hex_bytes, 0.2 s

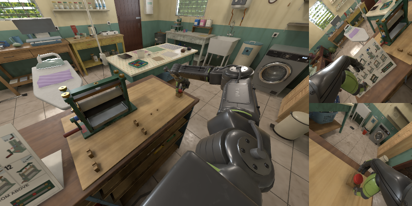R 197 459 655, 0 100 0, 74 0 67, 48, tips 15 16 124, 24 78 125, 6 79 125, -10 40 66, -21 39 59. L -467 186 -66, 0 100 0, 47 0 -88, 40, tips 14 -20 124, 24 -74 126, 7 -75 125, -10 -40 66, -22 -40 59. Base. Head -43 42. Camera 526, 0 67 74, 100 0 0

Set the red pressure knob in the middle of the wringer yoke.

80080080080080080092F80382A8008007F18008017F380180080080080080080080080080080080080095B800800800800800800800800800800800800800800800800800800800800
